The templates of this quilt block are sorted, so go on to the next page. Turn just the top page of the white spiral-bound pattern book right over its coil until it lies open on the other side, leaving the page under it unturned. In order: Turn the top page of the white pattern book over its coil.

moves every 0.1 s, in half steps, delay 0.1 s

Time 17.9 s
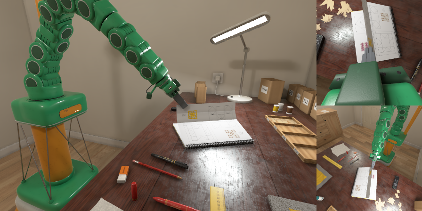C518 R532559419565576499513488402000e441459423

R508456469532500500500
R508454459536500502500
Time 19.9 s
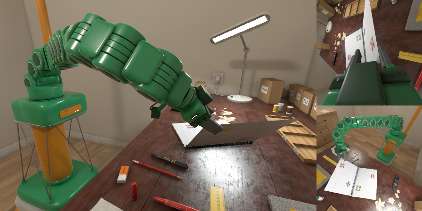C518 R540550349570561537513540409056e445496372

R506588460481508485500
R504586470482504493507
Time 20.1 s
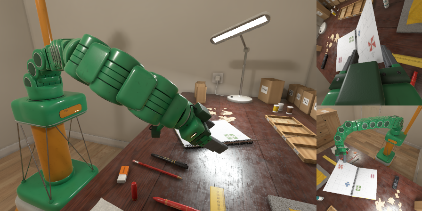C518 R541559344575558531513533407070e444502371

R505574476
R505560476496502498506
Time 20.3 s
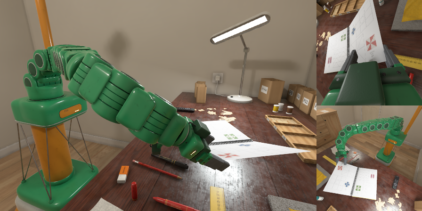C518 R541568342577558527513527405077e445509371

R502544468
R500520462498502500507
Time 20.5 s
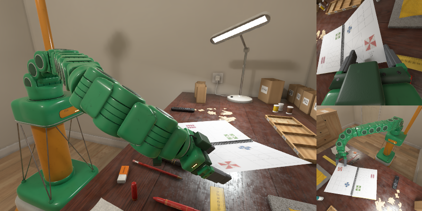C518 R541575339577558527513527405083e445517370

R492504468490502499500
R482482473480502495504e497478524
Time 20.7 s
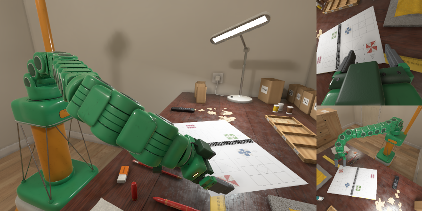C518 R541576335576559526513525404090e444524367

R477468485476502495500
R474454495478500497500
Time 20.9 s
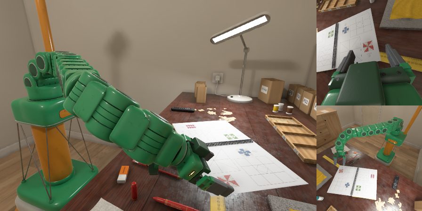C518 R539574332578560520513517402094e444523369

R470450504480500499500
R468446508480500497500
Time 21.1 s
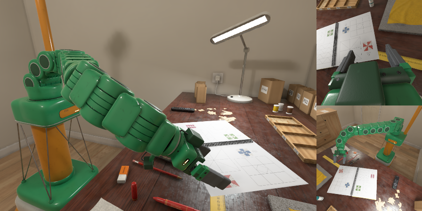C518 R535569332578560515513508401094e443516374

R469440512478500497500
R475456511484500499500
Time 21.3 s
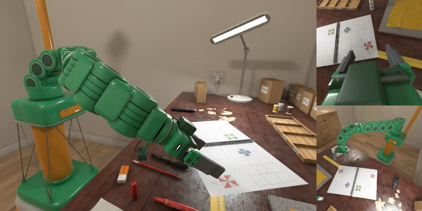C518 R532562333580560511513500401094e441509379

R488480507
R496498502498500502500
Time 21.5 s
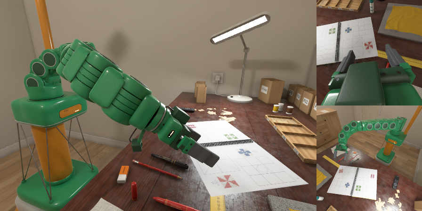C518 R529558334580560508513495401094e439504384

R500502500
hold
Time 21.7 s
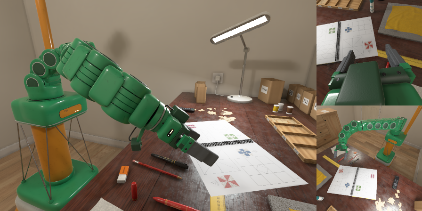C518 R529558334579560507513495401094e439504385

hold
hold
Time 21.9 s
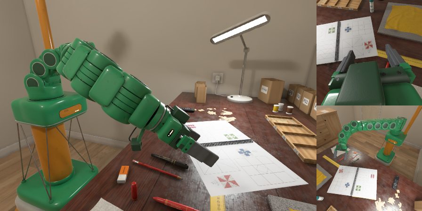C518 R529558334579560507513495401094e439504385

hold
hold
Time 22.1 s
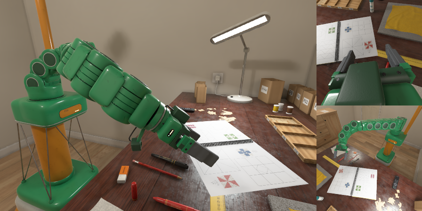C518 R529558334579560507513495401094e439504385

hold
hold
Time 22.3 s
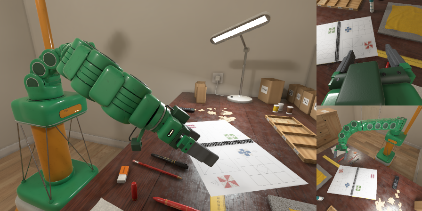C518 R529558334579560507513495401094e439504385

hold
hold
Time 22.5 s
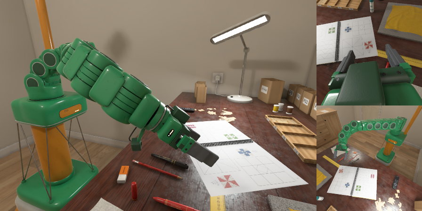C518 R529558334579560507513495401094e439504385

done
